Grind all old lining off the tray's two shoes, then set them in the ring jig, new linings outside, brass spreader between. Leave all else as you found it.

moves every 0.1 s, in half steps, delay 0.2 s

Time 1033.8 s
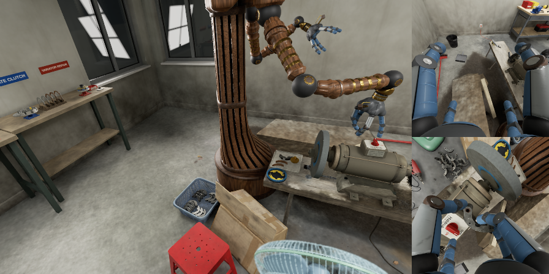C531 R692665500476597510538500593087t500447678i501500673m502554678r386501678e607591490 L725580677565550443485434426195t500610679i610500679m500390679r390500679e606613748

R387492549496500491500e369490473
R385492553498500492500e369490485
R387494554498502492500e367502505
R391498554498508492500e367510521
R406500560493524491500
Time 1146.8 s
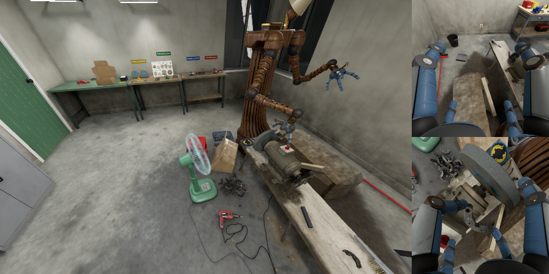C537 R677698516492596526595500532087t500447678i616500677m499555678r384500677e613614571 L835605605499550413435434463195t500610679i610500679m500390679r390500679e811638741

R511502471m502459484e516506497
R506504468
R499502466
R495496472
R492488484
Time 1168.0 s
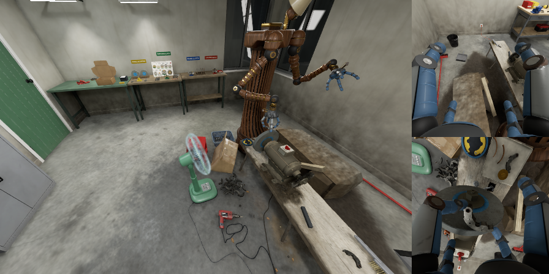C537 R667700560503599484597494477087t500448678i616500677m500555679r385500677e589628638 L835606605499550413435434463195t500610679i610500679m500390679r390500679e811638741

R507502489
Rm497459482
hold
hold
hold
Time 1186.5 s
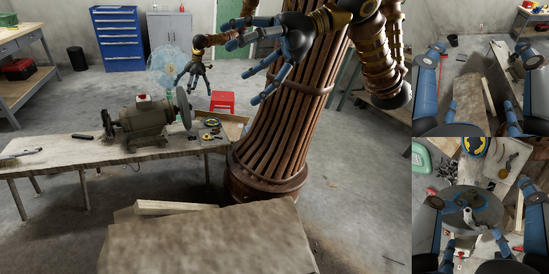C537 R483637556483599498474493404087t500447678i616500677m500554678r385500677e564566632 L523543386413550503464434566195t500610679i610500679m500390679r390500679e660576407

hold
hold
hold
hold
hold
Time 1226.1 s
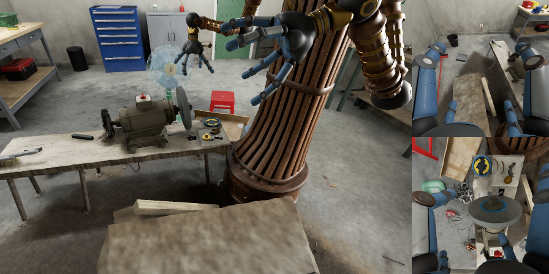C537 R485614577499600501445500417149t500416679i646500658m500585679r354500658e564561637 L523543386413550503464434566195t500610679i610500679m500390679r390500679e660576407

R528486366e453550436
R527486369497502499500e456552426
R523488387499504498500e461540433
R519490406e452516460
R516490415500502500500e433494484
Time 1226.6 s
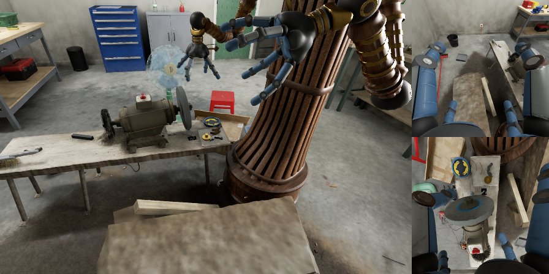C537 R492610543500600500441500419149t500416679i646500658m500585679r354500658e548575618 L523543386413550503464434566195t500610679i610500679m500390679r390500679e660576407

R516492415e422484490
R514492416498502501500e421482486
R515492418e422482479
R517492417497502499500e424482472
R517492417499502498500e428482465
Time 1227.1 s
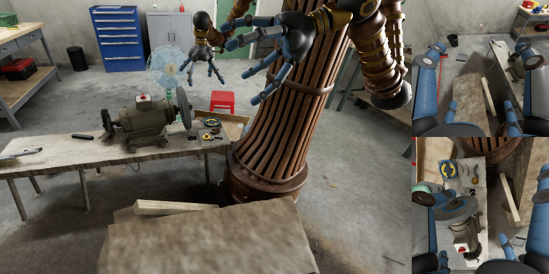C537 R498607518500600501439500421149t500416679i646500658m500585679r354500658e525574607 L523543386413550503464434566195t500610679i610500679m500390679r390500679e660576407

R517492417500502500500e434482458
R512494434498502501500e453486470
R506498468e482490498
hold
hold
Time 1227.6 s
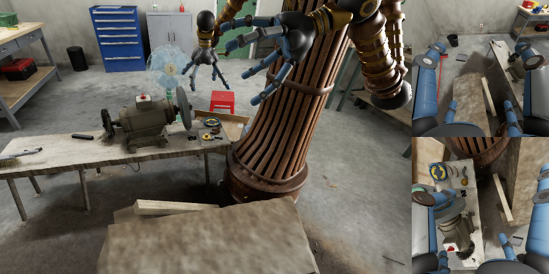C537 R502605501500600501437501422149t500416679i646500658m500585679r354500658e509572594 L523543386413550503464434566195t500610679i610500679m500390679r390500679e660576407

R499502496
hold
B496504500
B488511500
B480520500
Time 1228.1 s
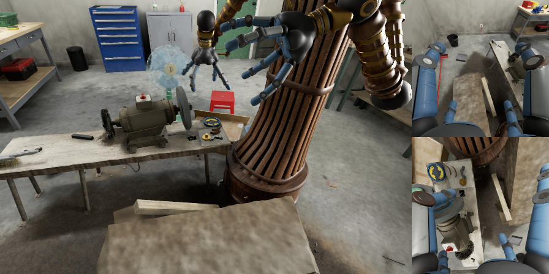C537 R501605501500600500438500422149t500416679i646500658m500585679r354500658e510571595 L523543386413550503464434566195t500610679i610500679m500390679r390500679e661576407

B472528500
B465535500
B459540502
B455543501
B455546500
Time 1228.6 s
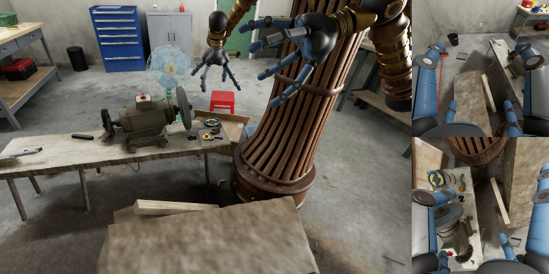C537 R521605499500600500437500422149t500416679i646500658m500585679r354500658e533571593 L542543384413550503465434566195t500610679i610500679m500390679r390500679e683576405

B455546499
B455545499
B456542499
B459538500
B464534500
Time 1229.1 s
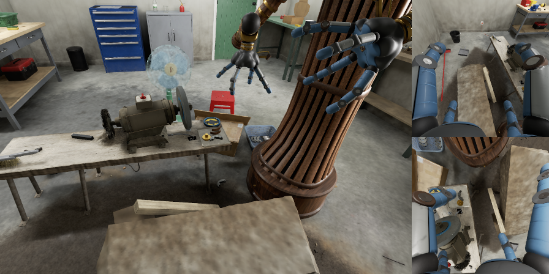C537 R555605494500600500437500422149t500416679i646500658m500585679r354500658e568571591 L577544379413550503465434566195t500610679i610500679m500390679r390500679e717576401

B468529496
B473520494
B484511498
B495504502
hold
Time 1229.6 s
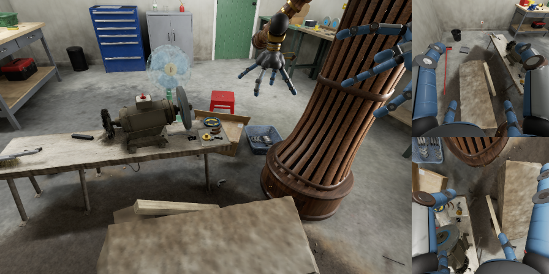C537 R578605492500600501437500422149t500416679i646500658m500585679r354500658e589571591 L599544377413550504465434566195t500610679i610500679m500390679r390500679e736576398

hold
hold
hold
hold
R502498506
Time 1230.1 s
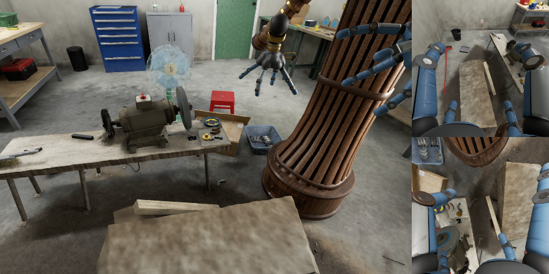C537 R579605492500600500437501422149t500416679i646500658m500585679r354500658e588571589 L600544377413550503464434566195t500610679i610500679m500390679r390500679e737576398

hold
hold
hold
hold
Rt500506503i488500510m500494503r509500508
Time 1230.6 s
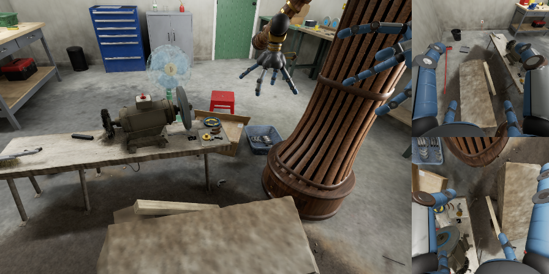C537 R579605492500600500437500422149t500416679i646500658m500585679r354500658e588571589 L601544377413550503464434566195t500610679i610500679m500390679r390500679e737576398

Rt500539508i454502528m500478508r546501528
Rt500569503i422504533m500465510r581503534
Rt500590486i411505524m500453507r592503525
Rt500576475i426504509m499465503r576502509
Ri454502499r546501499
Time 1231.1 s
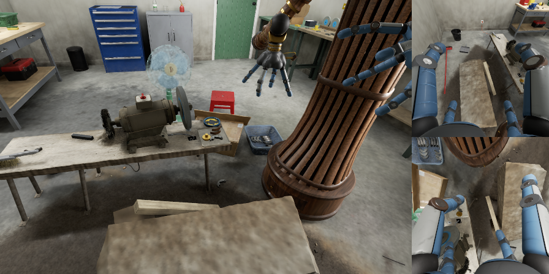C537 R579605492500600500437500422078t500465687i594503687m500563688r406502687e588571589 L601544377413550503464434566195t500610679i610500679m500390679r390500679e738576398

Rt500518488i477500497m500493500
Rt500502498i488499495m500495497r511500496
Rt500494504i490497484m501492484r509499484
Rt500488509i492496462m501493462r505497462
Rt500483511i504496453m501503450r495497450
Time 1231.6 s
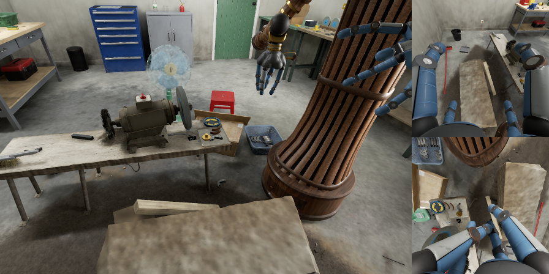C537 R579605492500600500437500422000t500524664i531505688m499533689r469503689e588571589 L601544377413550503464434566195t500610679i610500679m500390679r390500679e737576398

Ri511497462m501500457r489498459
Rm500498469r489499478
Rt500490505i507500495m500505494
Ri503500496m500504496r497500497
R501504504t500495503i502500496
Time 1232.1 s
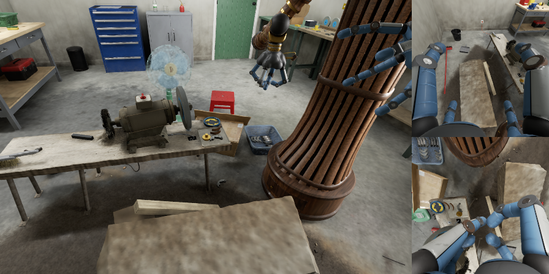C537 R579605492500600500437500422005t500506675i532500636m500531635r468500634e588571589 L601544377413550503464434566195t500610679i610500679m500390679r390500679e737576398

R503542520499506504500
R505586538498512511500e537488567
R508612550497516514500e543480582
R507618555497518514500e543478578
R507620555497518514500e543480567
